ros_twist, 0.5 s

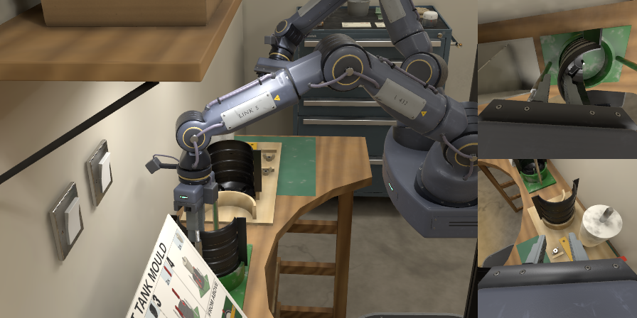R 497 -242 1038, 33 67 -67, 90 -43 1, 40. L 632 338 968, 3 9 -100, -26 -96 -9, 24. Base. Camera 464 1363 1662, 6 -89 -45, -100 -5 -3

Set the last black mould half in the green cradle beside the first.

right_twist: {linear: {x: 0.069, y: 0.071, z: -0.024}, angular: {x: -0.32, y: -0.13, z: -0.43}}
right_gripper: {position: 0.040}
left_twist: {linear: {x: -0.069, y: 0.047, z: 0.101}, angular: {x: -0.21, y: -0.36, z: -0.18}}
left_gripper: {position: 0.039}
cmd_vel: {linear: {x: 0.000, y: 0.000}, angular: {z: 0.000}}
